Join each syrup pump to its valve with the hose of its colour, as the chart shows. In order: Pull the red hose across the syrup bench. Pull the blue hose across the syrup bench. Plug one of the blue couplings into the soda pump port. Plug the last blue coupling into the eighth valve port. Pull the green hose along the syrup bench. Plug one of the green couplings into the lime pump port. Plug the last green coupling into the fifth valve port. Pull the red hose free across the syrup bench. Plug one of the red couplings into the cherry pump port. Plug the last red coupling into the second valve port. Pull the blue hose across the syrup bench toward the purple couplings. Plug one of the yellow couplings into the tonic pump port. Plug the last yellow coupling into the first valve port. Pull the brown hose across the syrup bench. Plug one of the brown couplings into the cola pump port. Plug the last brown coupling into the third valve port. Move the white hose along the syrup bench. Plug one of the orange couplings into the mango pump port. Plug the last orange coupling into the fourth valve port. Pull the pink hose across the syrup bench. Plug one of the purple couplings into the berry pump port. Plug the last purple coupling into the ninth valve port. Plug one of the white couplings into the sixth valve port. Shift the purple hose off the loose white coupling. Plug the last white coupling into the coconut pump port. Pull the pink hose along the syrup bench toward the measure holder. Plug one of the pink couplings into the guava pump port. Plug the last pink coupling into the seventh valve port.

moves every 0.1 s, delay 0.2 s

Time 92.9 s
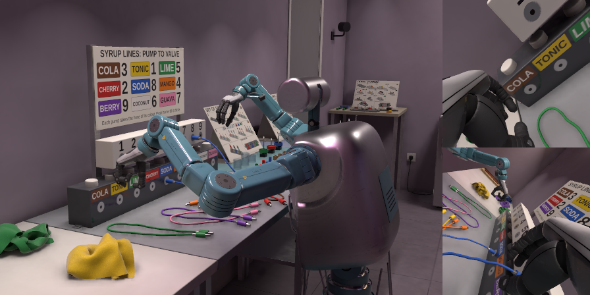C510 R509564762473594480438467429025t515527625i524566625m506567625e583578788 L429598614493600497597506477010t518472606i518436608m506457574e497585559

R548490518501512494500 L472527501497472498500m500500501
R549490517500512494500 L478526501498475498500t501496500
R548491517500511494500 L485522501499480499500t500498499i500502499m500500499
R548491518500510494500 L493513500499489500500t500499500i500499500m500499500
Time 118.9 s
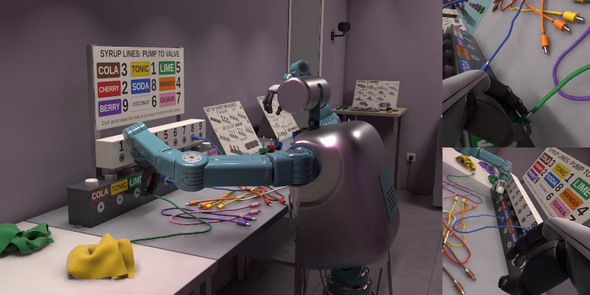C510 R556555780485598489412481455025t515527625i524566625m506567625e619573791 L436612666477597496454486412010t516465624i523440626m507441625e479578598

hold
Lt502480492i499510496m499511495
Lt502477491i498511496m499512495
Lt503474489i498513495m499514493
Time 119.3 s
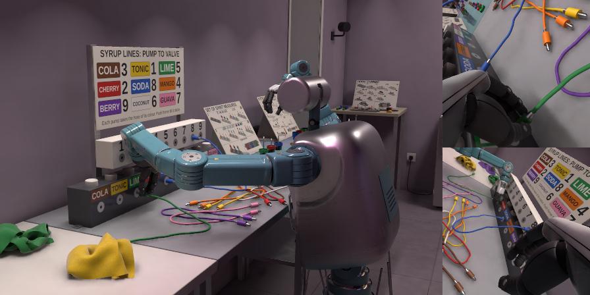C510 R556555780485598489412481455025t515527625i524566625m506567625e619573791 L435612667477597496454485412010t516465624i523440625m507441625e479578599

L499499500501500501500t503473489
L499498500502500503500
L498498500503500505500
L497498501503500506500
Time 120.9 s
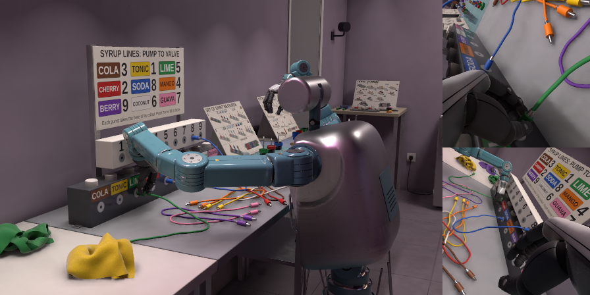C510 R556555780485598489412481455025t515527625i524566625m506567625e619573791 L433611668469595500455486412008t518464624i524440625m508441625e479578597

L492501501
L491501500
L491501500
Lt500474489
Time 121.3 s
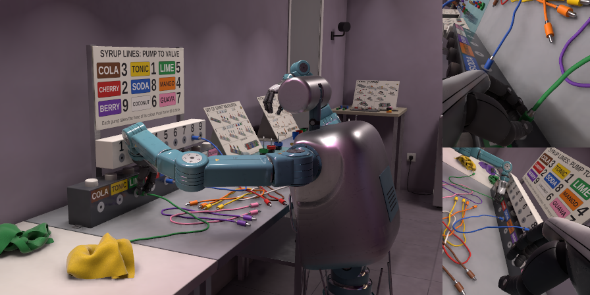C510 R556555780485598489413481455025t515527625i524566625m506567625e619573791 L432611668469595500454486412008t519464624i524440625m508441625e479578598

hold
hold
L495502499
L494502500500498501500
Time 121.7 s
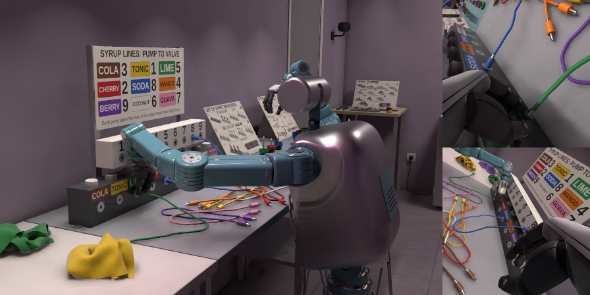C510 R556555780485598489412481455025t515527625i524566625m506567625e619573791 L431611668469595501454486412008t519464624i524439625m508441625e479578598

L493502500
L492502499
hold
hold
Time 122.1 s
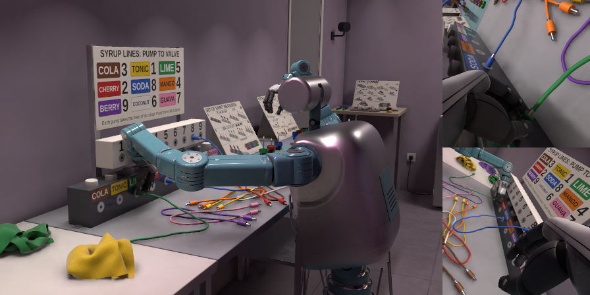C510 R556555780485598489413481455025t515527625i524566625m506567625e619573791 L431611668469595500455486412008t519463624i524439626m508440625e479578599

L495502499t499481492i498511496m498511495
L497501499t500493498i499504499m499504499
L499500499t500501500i500499500m500499500e500497496
L502498499t500501500i500499500m500499500e501496494
L506490497t500502500i500498500m500498500
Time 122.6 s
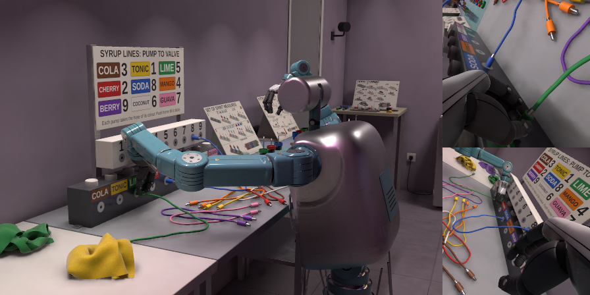C510 R556555780485598489412481455025t515527625i524566625m506567625e618573791 L431611668469595500455486412010t519464624i524438626m508440625e479578598

L509481494500499500500t500502500i500498500m500498500
L512476486501496499500t499506500i500495500m500495500
L512479476501493498500t498507500i500497500m499496500
L504489463501489496500t497505500
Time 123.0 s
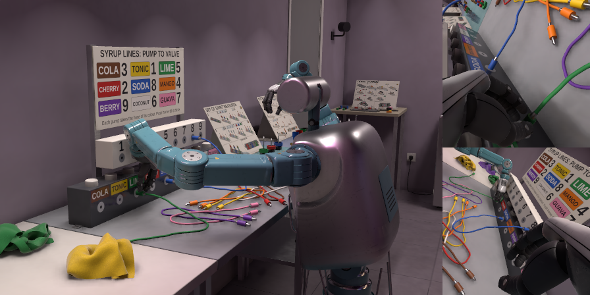C510 R556555780485598489412481455025t515527625i524566625m506567625e618573791 L434605666468595500457486411015t519466624i525436626m508437626e480575593

L494498453501486495500t497503500i499500500m499499500
L488503449501484495500e513501466
L486505449501484496500e514501468
L487505450502485496500e514502471
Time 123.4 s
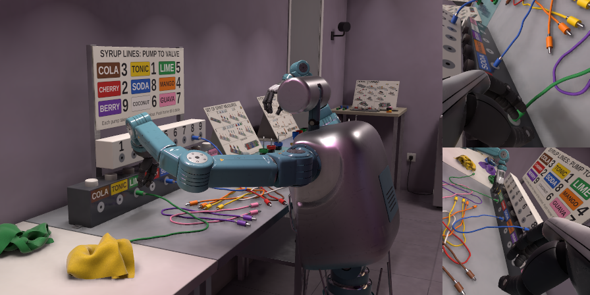C510 R556555780485598489412481455025t515527625i524566625m506567625e618573791 L435601649473596497473489404024t516472624i524433626m507434625e484575579

L487506449502485495500e514503474
L487505449502485496500e513501477
L487504449502485496500
L488503448502485497500
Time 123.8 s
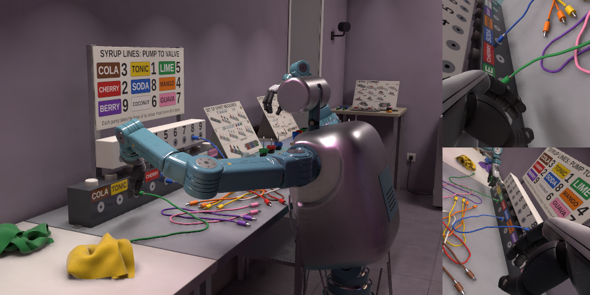C510 R556555780485598489412481455025t515527625i524566625m506567625e618573791 L429604627481598494495493400024t515473624i524433626m507433625e491576567

L489503448503485497500
L489502448503485497500
L489502449503485497500
L489502453503486497500
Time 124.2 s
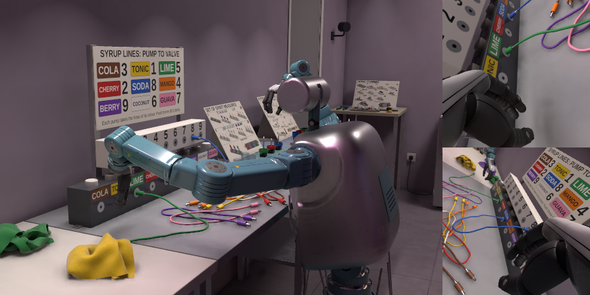C510 R556555780485598489412481455025t515527625i524566625m506567625e618573791 L425605605487599495517497401024t515473624i524433626m507433625e496577560

L490503457503486497500
L492506466502488498500
L495508476502490499500
L497506487501494499500
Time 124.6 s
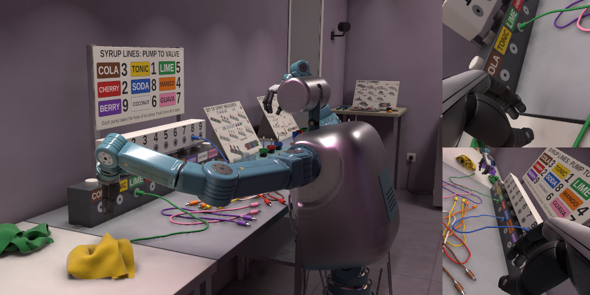C510 R556555780485598489412481455025t515527625i524566625m506567625e618573791 L421606585492600498537501407024t515473624i524433626m507433625e498577557

L499502495500497500500
hold
L500500501
hold
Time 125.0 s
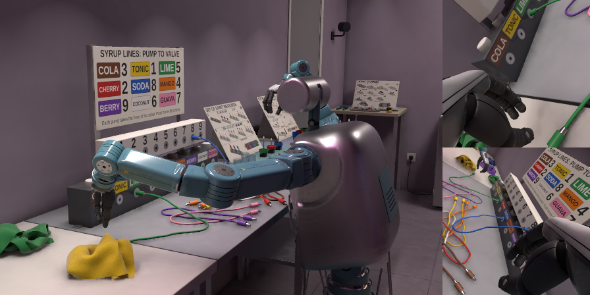C510 R556555780485598489412481455025t515527625i524566625m506567625e618573791 L420608581493600499544502410024t515473624i524433626m507433625e499577556

hold
hold
L499501501
hold
L500500500
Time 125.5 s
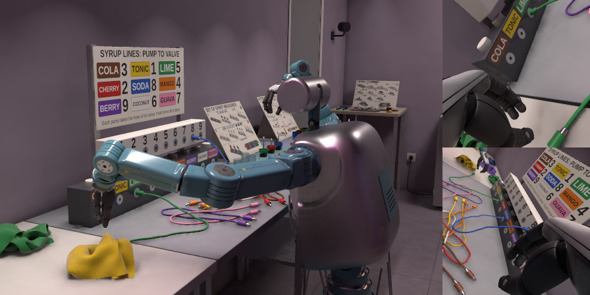C510 R556555780485598489412481455025t515527625i524566625m506567625e618573791 L420608581493600499544502410024t515473624i524433626m507433625e499577557

hold
hold
L504506497499495501500
L508513493499489502500
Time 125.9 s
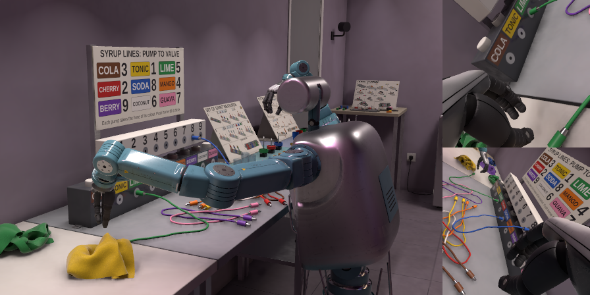C510 R556555780485598489412481455025t515527625i524566625m506567625e618573791 L420608581493600499544502410024t515473624i524433626m507433625e499577557

L512518490498485503500
L513521491498484503500
L510524494499489502500
L505523497500495501500
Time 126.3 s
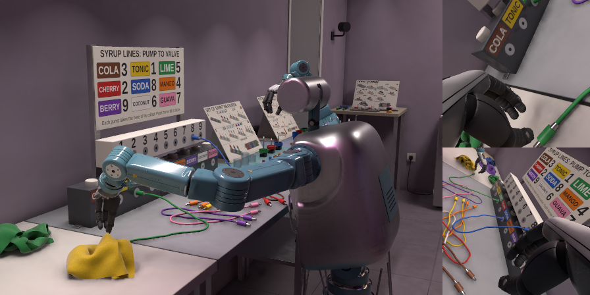C510 R556555780485598489412481455025t515527625i524566625m506567625e618573791 L423614578490599494558501419024t515473624i524433626m507433625e510578547

L502518499
L500511500
L500506500
L500502500500500500500
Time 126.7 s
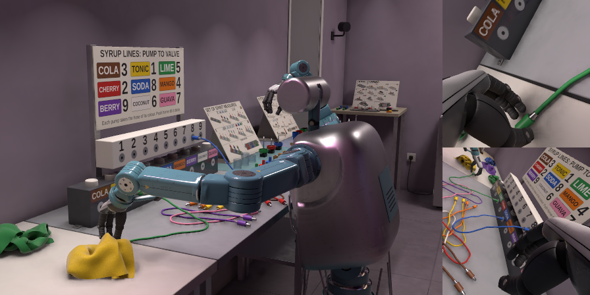C510 R556555780485598489412481455025t515527625i524566625m506567625e618573791 L425623577489599493564502423024t515473624i524433626m507433625e513578545

hold
hold
Lt500495500i500506500m500506500
hold
Li500507499m500506499
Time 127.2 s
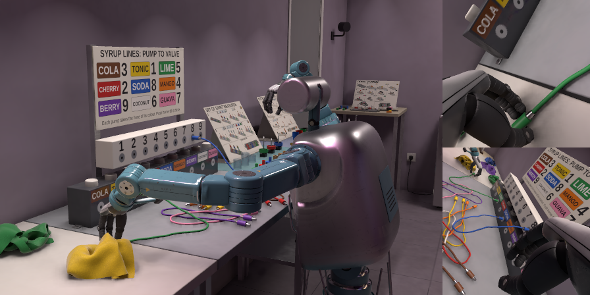C510 R556555780485598489412481455025t515527625i524566625m506567625e618573791 L425623577489599493564502424024t515473624i523433626m507434625e513578545

Lt500496500i500507499m500506499
Lt500499500i500506500m500505500
Lt500496498i500502499m499501499
Lt501484495i499506497m499505497
